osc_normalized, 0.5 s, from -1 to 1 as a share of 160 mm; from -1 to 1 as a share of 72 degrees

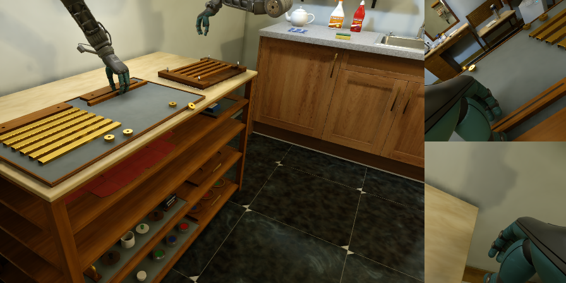R 364 -292 974, 0 0 -100, 100 0 0, 26, tips 15 27 124, 24 67 125, 6 67 125, -10 40 66. L 117 371 849, -2 1 -100, 95 30 -1, 26, tips 15 -26 125, 23 -67 125, 6 -67 125, -10 -40 66. Base. Camera -983 887 1295, 62 -60 -50, -67 -74 5

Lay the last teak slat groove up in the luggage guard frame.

[0.000, 0.000, 0.000, 0.000, 0.000, 0.000, 0.46, 0.000, 0.000, 0.000, 0.000, 0.000, 0.000, 0.000, 0.000, 0.000, 0.000, 0.000, 0.000, -0.001, 0.000, -0.028, 0.000, 0.000, 0.000, 0.61, 0.002, -0.026, 0.005, -0.006, 0.032, -0.006, -0.006, 0.031, -0.007, 0.000, 0.000, 0.000, 0.000, 0.000, 0.000]
